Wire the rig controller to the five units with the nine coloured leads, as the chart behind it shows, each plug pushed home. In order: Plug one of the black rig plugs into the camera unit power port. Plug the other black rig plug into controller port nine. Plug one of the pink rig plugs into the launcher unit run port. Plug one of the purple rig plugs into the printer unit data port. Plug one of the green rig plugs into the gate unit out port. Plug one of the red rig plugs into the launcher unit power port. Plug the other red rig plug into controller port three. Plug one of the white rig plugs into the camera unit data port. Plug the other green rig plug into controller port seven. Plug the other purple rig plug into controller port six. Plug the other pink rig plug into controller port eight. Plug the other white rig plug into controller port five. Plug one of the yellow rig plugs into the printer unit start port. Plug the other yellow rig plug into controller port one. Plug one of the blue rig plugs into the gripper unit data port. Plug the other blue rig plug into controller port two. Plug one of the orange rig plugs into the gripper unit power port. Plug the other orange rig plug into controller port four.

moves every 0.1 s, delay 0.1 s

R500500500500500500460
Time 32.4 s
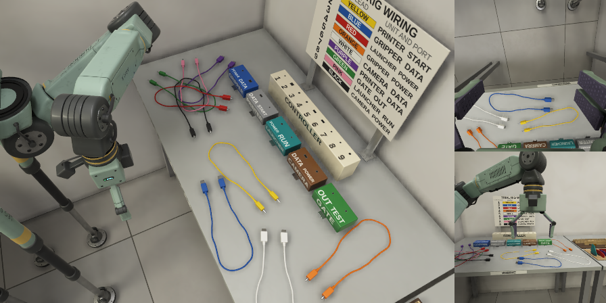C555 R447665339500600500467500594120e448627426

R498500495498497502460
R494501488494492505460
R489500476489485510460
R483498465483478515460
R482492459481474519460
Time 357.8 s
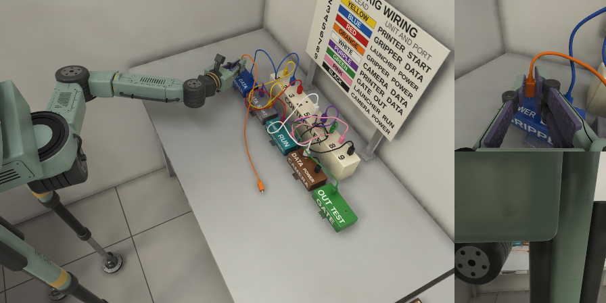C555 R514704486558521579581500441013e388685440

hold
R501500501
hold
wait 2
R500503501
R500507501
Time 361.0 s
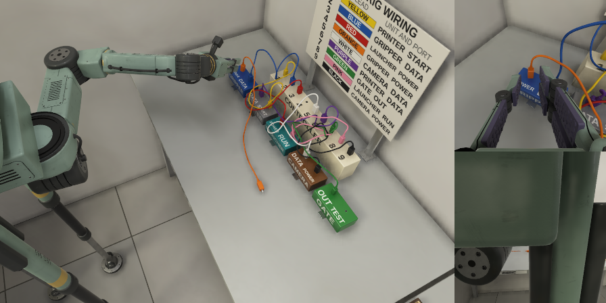C555 R505692473546559567583499444027e387670442

R492473446474486515500
R493477444475484514500e544461501
R496481442475482512500e541449495
R499485441476482510500e533444490
R505492441477482508500e532456489
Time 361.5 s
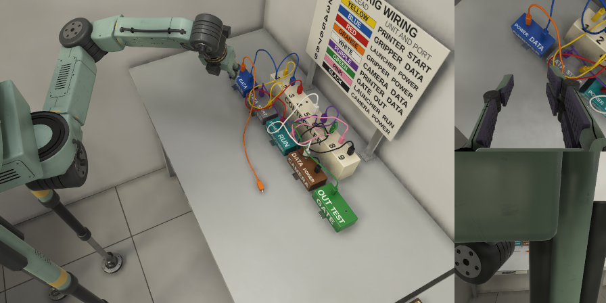C555 R502680446515590541594500467048e406649444

R512500441478483505500e535480492
R519509441480483503500e539499495
R523514444482484502500e539509496
R524516446484485501500e536512496
R524517446485485500500e533516496
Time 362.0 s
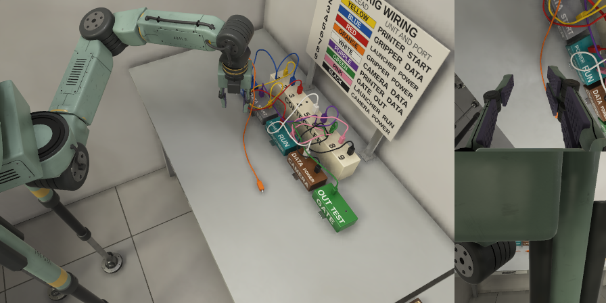C555 R510682417501600510600500496048e424639440

R525517445485485499500e531516495
R525518446485485499500e528518495
R523523449486487498500e523520496
R520529454488489497500e519524497
R516535464492493498500
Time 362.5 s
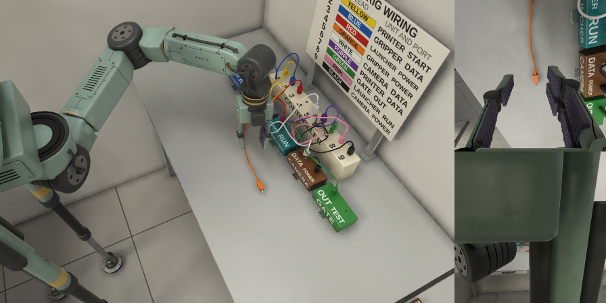C555 R522692390503599486598500521048e439647437

R512540473495496498500e513531498
R508537482498498499500e509530499
R505529489499499499500e507520498
R503515495
R501507498
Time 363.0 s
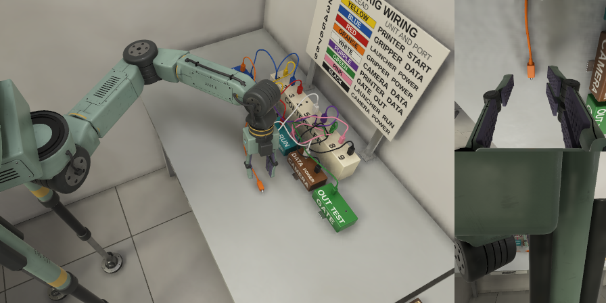C555 R527709379505598480596500526048e446660436

hold
hold
hold
R500507501500499500486
R500515501500497500500
R500523501500496500500
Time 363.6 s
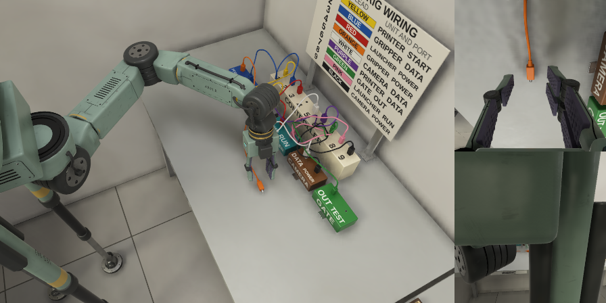C555 R527712379506598480596500527046e446661436

R500524501500497500500
R499520501500498500500
R500513501e498502501
R500506500e498499501
hold
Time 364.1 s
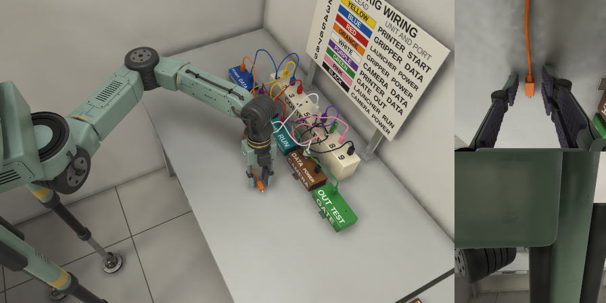C555 R527720379507598480595500531034e445666437

hold
R500503500500500500466
hold
hold
hold
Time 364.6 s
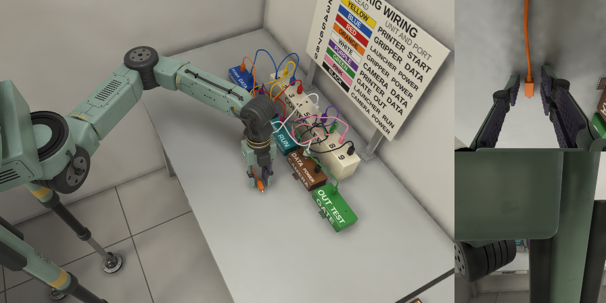C555 R527720379508598481595499531027e445666437

hold
R499502499
hold
hold
R499500499
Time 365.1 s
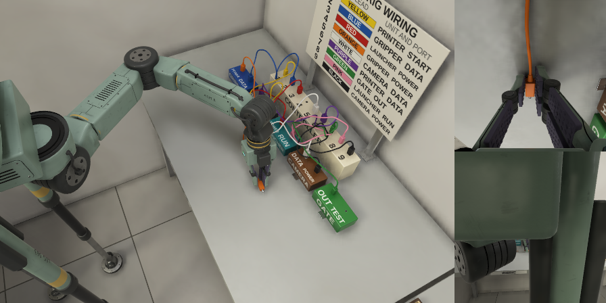C555 R527721379508598481595499531013e445666437

R499490499
R500478500
R500470500
R500470500
R500481500
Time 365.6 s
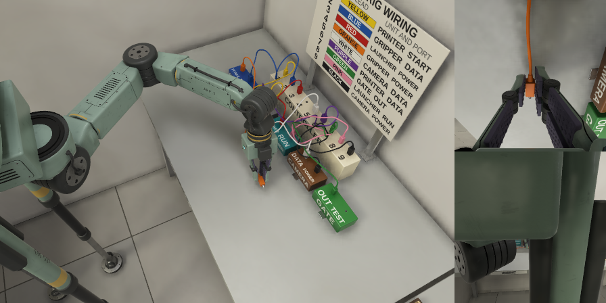C555 R527712379507598480595499531013e445663437

hold
hold
R500500500
R500498501500501501500
R498489506503508501500e501487499
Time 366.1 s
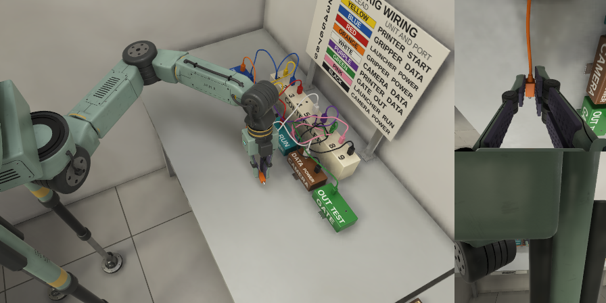C555 R527709379507598480595500531013e445661436

R495478513507515502500
R491464521512524501500
R489457525515530501500
R490454528517533500500e497464495
R492455530519533498500e492465496
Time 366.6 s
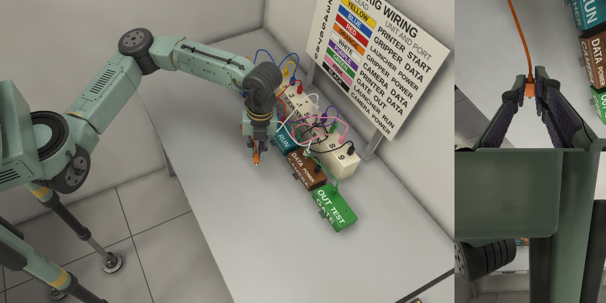C555 R523693388501600496600499495013e446650435

R496460532521532495500e486468498
R501466533522530492500e481475501
R506472534522529489500e475482504
R509476537522528486500e468490508
R512480537521526483500e461499512
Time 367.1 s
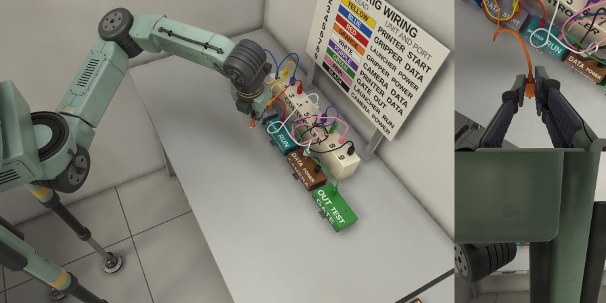C555 R523675405520594528582499443013e438636435

R517483538521524480500e458508514
R525489538520522477500e461520514
R533494538519519475500e465530514
R540500536517515474500e475537512
R544505534515512474500
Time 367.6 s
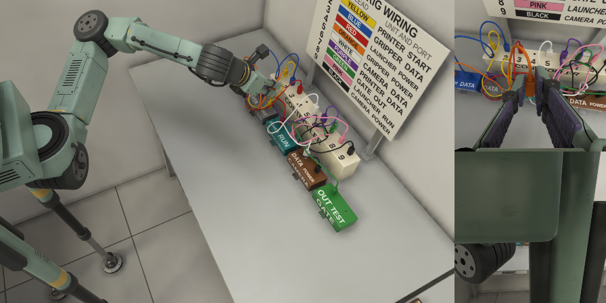C555 R535669425564564542554500416013e419642441

R543511529512509477500
R542516525510507479500
R539520521507504483500
R535523517505502486500
R529521513503501489500
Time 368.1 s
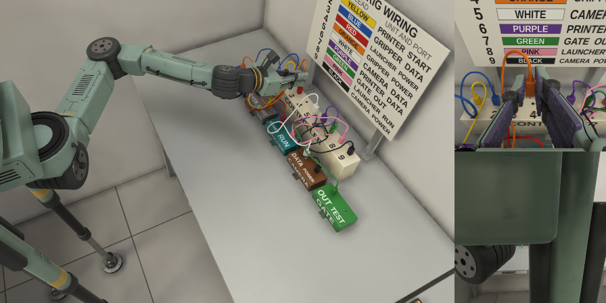C555 R556675438586529542544500410013e418664444

R521517508502500492500
R511510504
hold
R501502500
hold
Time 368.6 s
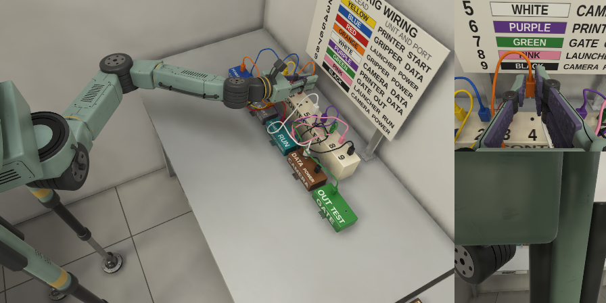C555 R563680441588520542543499410013e423676442

hold
hold
R500504500
R500510500
R500518501
R499522500
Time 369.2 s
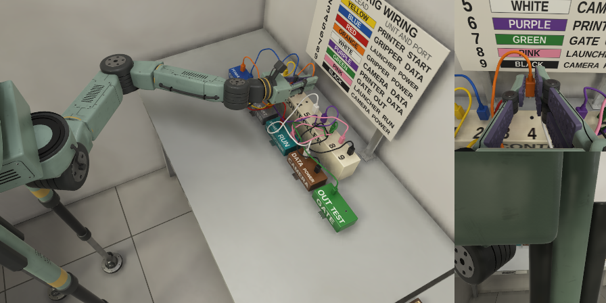C555 R564682441588520542543498410013e423677442

R500522498
R501520496
R501514496499500500500
R501508496
hold
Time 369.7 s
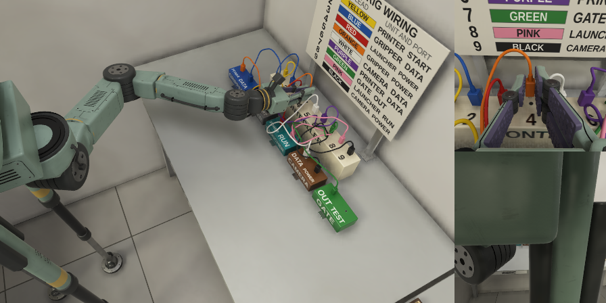C555 R564692440588520542543498410013e423684441

R500501499
hold
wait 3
R500503500
R501507501
R501510501
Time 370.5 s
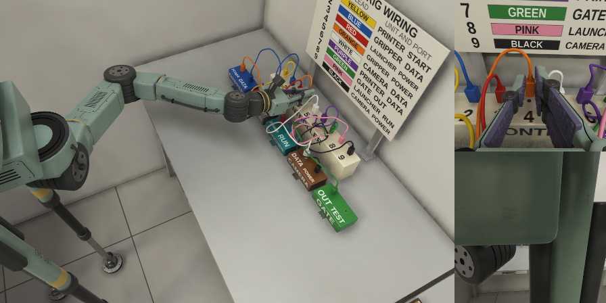C555 R564693440588521542543497410013e423685441

R500509500
R500510500500500500500
R500512500
R500514500
R501516500
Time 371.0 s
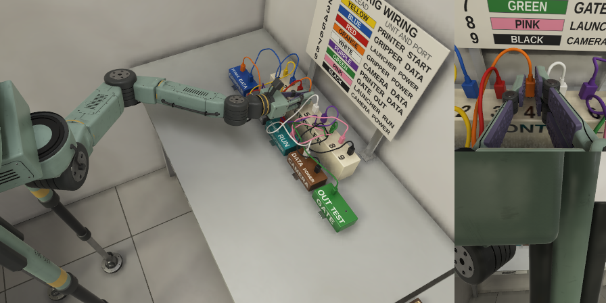C555 R564696440589519542543498410013e423688440

R501515500
R501510500
R501505500
R501500500
R501499500
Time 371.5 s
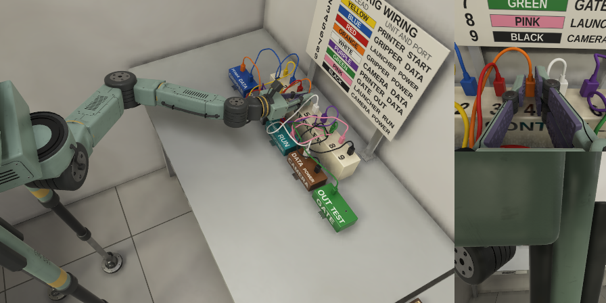C555 R564697440589518542543498410013e423689440

hold
R500499500
hold
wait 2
R500500500500500500513
hold
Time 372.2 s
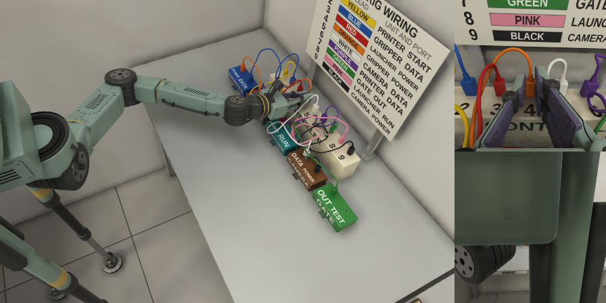C555 R564697440588520542544498410013e423688440

hold
R499500499
R493499496
R485496493499500502500
R480486492495500511500
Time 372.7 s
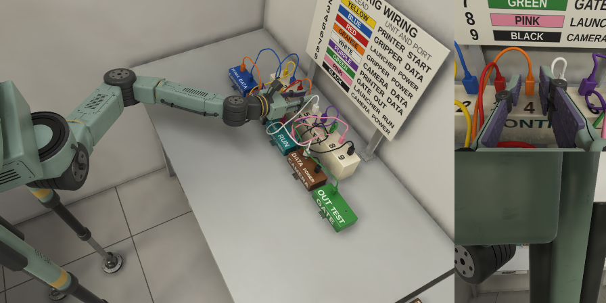C555 R562697439588521542544498410026e422688440

R479476492491500522540e499432512
R481469492488500529540
R482468491487501531540
R475463494488502528540e507449497
R465460497490502522540
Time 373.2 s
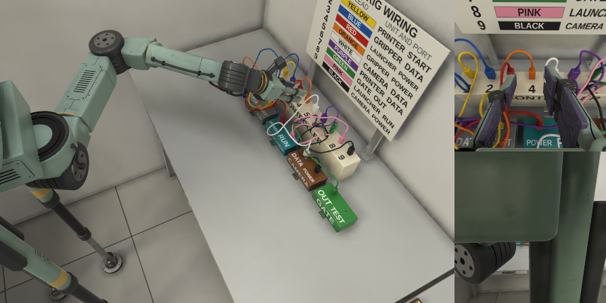C555 R552684435572560535544500410044e422658443

R453468500494504512540
R444480502500506500540
R438493504503507493540e424516503
R436497505503507489535e413519495
R435498504503507488500e411526486
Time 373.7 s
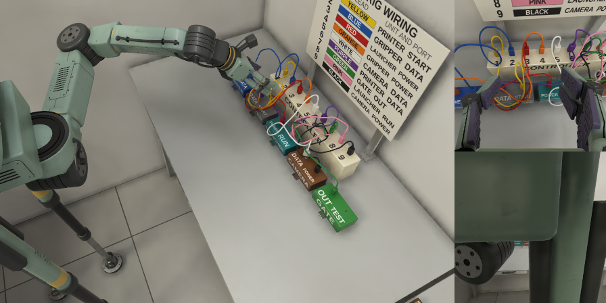C555 R526672436570566527535501406088e403653444

R435498503503507488500e413537478
R444499503503507490500e428539473
R456498503503506491500e443533472
R473499501
R489500501500501498500
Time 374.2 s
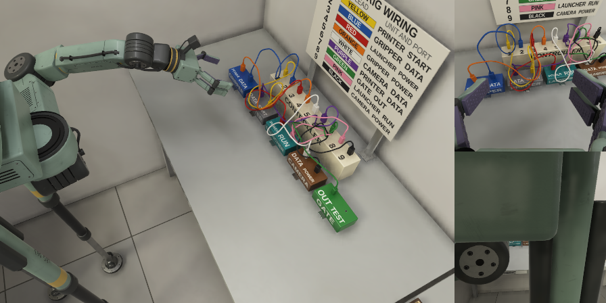C555 R498672437584550522525501403110e363669433

hold
hold
hold
hold
hold
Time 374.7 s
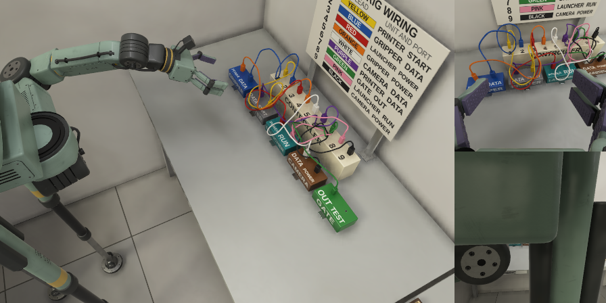C555 R497671437584550521525500403110e360671431

hold
hold
hold
hold
hold
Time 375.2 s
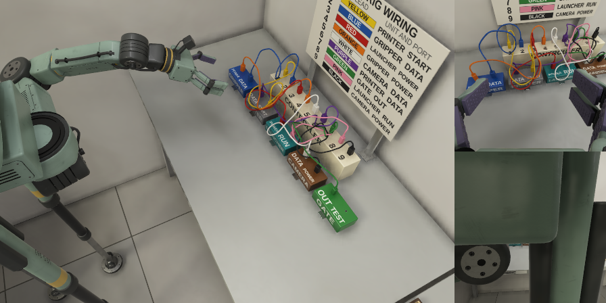C555 R497671437584550521525500403110e360671431

done
